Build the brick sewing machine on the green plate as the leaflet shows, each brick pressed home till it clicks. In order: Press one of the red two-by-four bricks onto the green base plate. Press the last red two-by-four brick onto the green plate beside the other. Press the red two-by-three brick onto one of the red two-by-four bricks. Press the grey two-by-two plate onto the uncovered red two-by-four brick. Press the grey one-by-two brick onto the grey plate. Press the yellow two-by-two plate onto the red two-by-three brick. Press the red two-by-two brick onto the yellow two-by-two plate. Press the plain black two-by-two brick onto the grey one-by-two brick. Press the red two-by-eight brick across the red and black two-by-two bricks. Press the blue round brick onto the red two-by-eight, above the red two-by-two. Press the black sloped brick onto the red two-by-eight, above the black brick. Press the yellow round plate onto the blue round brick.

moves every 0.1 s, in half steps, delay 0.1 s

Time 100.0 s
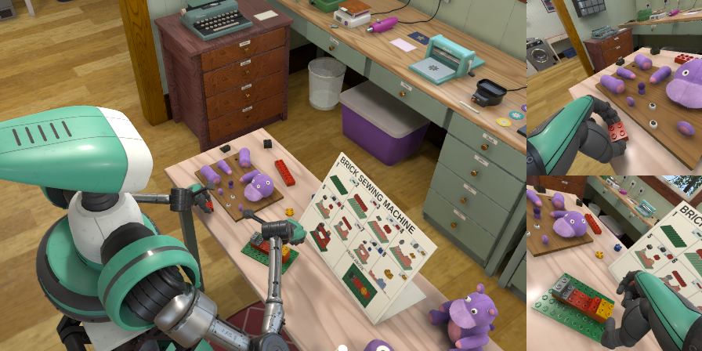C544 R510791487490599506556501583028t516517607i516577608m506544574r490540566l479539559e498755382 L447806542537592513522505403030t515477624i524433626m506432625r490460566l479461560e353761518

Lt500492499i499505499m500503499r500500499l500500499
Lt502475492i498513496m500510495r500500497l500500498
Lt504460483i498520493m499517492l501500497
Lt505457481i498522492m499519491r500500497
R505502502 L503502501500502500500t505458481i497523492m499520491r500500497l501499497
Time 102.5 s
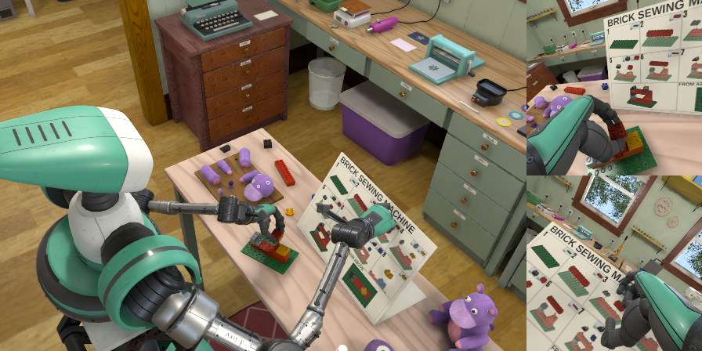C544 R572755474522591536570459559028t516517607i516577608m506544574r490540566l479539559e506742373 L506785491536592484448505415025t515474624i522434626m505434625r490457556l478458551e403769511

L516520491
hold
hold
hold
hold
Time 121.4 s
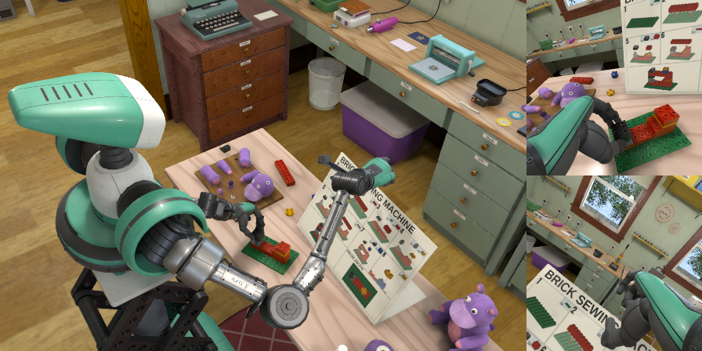C544 R574737500523590536570459558028t516517607i516577608m506544574r490540566l479539559e510736397 L489794502534592481446503416025t516476624i525436626m507435624r490457556l478458551e392774532

Lt501490498i499505499m500504499
Lt500501500i500499500m500499500
Lt500501500i500499500m500499500
Lt500501500i500498500m500498500
Lt500501500i500498500m500498500
Lt500504500i500493500m500494500r500501502l500501501
Lt500508499i500489499m500489500r500502503l501502503
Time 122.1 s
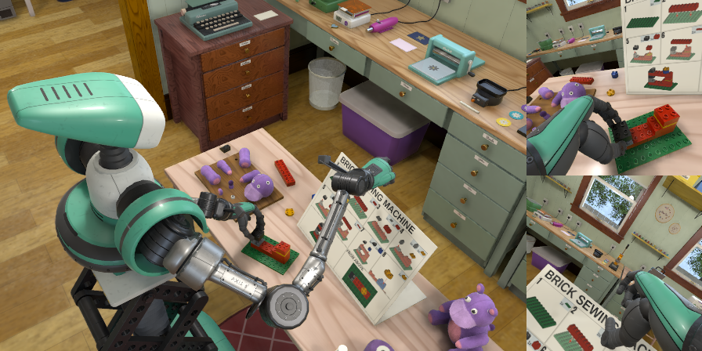C544 R574737500523590536570459558028t516517607i516577608m506544574r490540566l479539559e510736397 L488794502534592481446503416031t515479624i525433626m507433625r490457556l478458551e392774532

Lt500507500i499489500m499490500r500503504l501502506
Li499494500r500501506
Lt500501500r500500504l500500503
Lr500500504l500500502
Lt500499500r500500502l500500502
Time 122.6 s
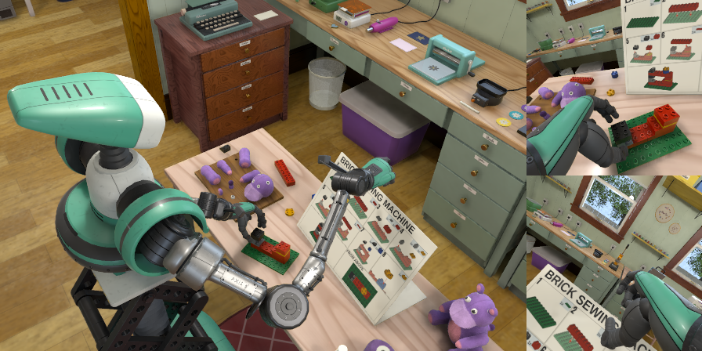C544 R574737500523590536570459558028t516517607i516577608m506544574r490540566l479539559e510736397 L488794502534592481446503416051t515487624i524421626m506421625r490459563l479460557e392774532

L504508498501500502500r500500502
L502510499
L503506501l501501501
L504496500
L504480500
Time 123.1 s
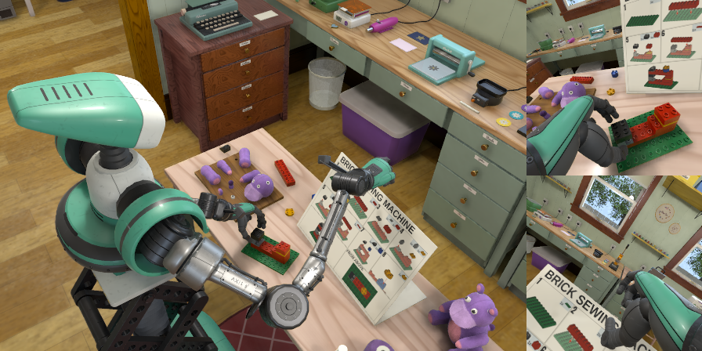C544 R574737500523590536570459558028t516517607i516577608m506544574r490540566l479539559e510736397 L488794502534592481445503416050t515486624i524421626m506421625r490459566l479461560e392774532

L508468503501502502500
L520458516501506502500
L532454530500512500500
L549456549500520500500e501478558
L561462563500528500500e502472571
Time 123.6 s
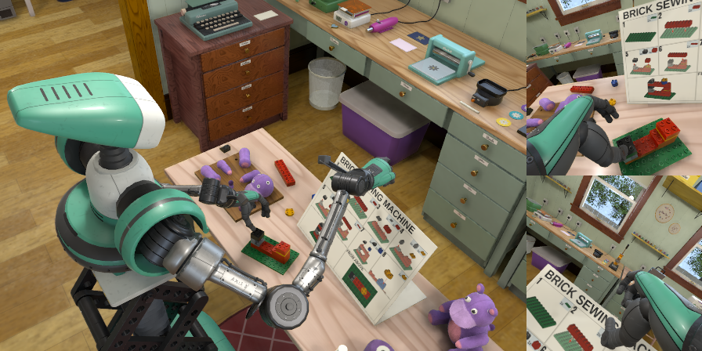C544 R574737500523590536570459558028t516517607i516577608m506544574r490540566l479539559e510736397 L492783507532592479440503420050t515486624i524421626m506421625r490460566l479461560e396773534

L564468575500530500500e495468571
L560476581500530500500e486466571
L551486591499530498500
L543498597499528498500
L537502599499526498500
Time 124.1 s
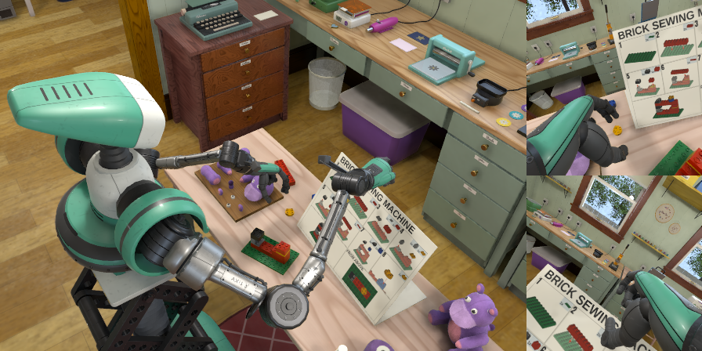C544 R574737500523590536570459558028t516517607i516577608m506544574r490540566l479539559e510736397 L506776528525592471420503440050t515486624i524421626m506421625r490460566l479461560e403764549

L536504602501526497500
L533510603502524499500
L528516601500520500500
L520528598499514498500
L513540599499510498500
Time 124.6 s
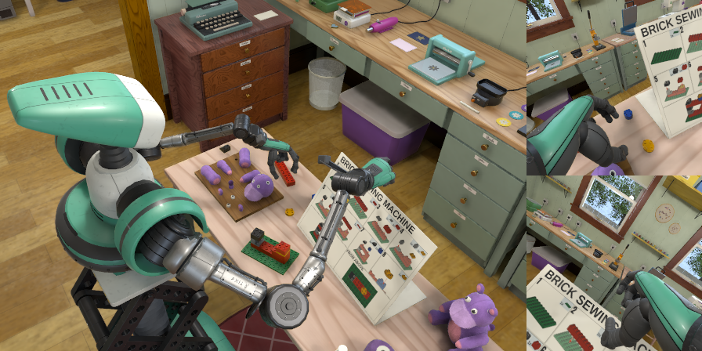C544 R574738500523590536570459558028t516517607i516577608m506544574r490540566l479539559e510736397 L514778554519592467409504459050t515486624i524421626m506421625r490460566l479461560e404755560

L508546596500506500500
L507546593500504500500
L505546585500504500500
L504548572
L504544550502502499500
